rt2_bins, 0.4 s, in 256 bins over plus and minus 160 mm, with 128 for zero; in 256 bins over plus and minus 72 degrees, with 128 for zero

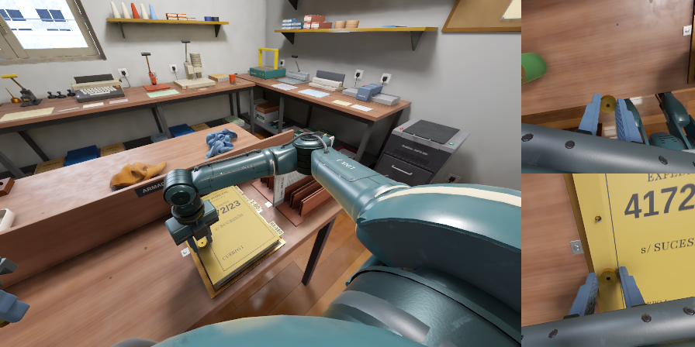R 417 -71 52, -1 -1 -100, 9 -100 1, 32. L 372 209 197, 0 1 -100, -37 -93 -1, 22. Base. Head -35 38. Camera 100 -49 511, 65 -45 -62, -57 -82 0

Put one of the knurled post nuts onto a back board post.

0 128 128 128 129 129 207 180 128 128 128 128 128 128 255 128 128 128 128 128
